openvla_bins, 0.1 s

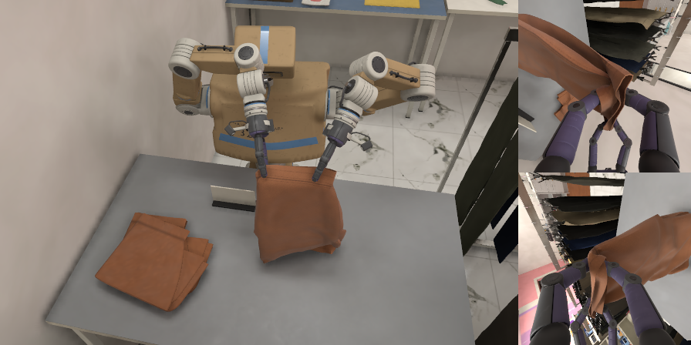R 15 0 1040, 15 99 -8, 15 5 99, 1, tips 0 -25 146, 0 -7 143. L 145 10 1015, -46 89 2, -16 -6 -99, 1, tips 0 26 146, 0 8 142. Base. Camera 1177, -4 -67 -74

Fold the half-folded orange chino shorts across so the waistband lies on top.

126 135 124 127 129 129 0 128 128 128 128 128 128 127 136 123 127 128 129 0 128 128 128 128 128 128 128 128 128
